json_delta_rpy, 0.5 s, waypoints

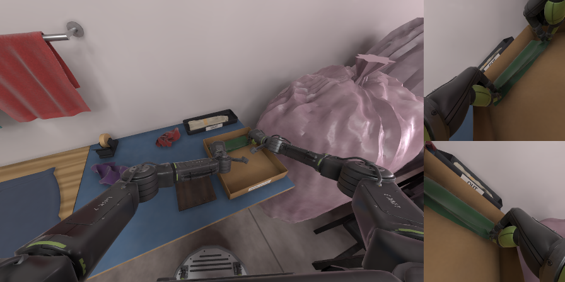R 671 -257 812, 38 7 -92, 87 30 38, 0, tips 12 41 125, 17 49 125, 6 45 63, -10 43 56, -22 42 51. L 597 -69 813, 38 7 -92, -93 1 -38, 0, tips 18 -39 125, 17 -51 126, 6 -45 63, -10 -43 56, -22 -42 51. Base. Head -3 46. Camera 105 -7 1423, 69 -3 -72, -5 -100 0

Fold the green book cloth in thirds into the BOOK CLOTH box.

{"right": {"position": {"x": -3.6, "y": -0.6, "z": -3.6}, "grip": 0.06, "thumb": {"thumb_x": 2.9, "thumb_y": -11.2, "thumb_z": -0.2}, "index": {"index_x": -2.1, "index_y": 14.9, "index_z": 0.5}, "middle": {"middle_x": 0.0, "middle_y": -2.2, "middle_z": 9.4}, "ring": {"ring_x": 0.1, "ring_y": -2.2, "ring_z": 7.6}, "little": {"little_x": 0.5, "little_y": -1.9, "little_z": 6.2}}, "left": {"position": {"x": -4.8, "y": -0.9, "z": -1.8}, "rotation": {"roll": 0.0, "pitch": -0.4, "yaw": -0.5}, "grip": 0.06, "thumb": {"thumb_x": -3.1, "thumb_y": 9.1, "thumb_z": -1.1}, "index": {"index_x": -1.5, "index_y": -12.4, "index_z": 0.0}, "middle": {"middle_x": 0.0, "middle_y": 2.2, "middle_z": 9.4}, "ring": {"ring_x": 0.1, "ring_y": 2.2, "ring_z": 7.8}, "little": {"little_x": 1.0, "little_y": 2.4, "little_z": 6.7}}, "base": {"forward": -0.1, "left": 0.2, "turn_left": 0.0}, "head": {"pan": -0.1, "tilt": 0.0}}
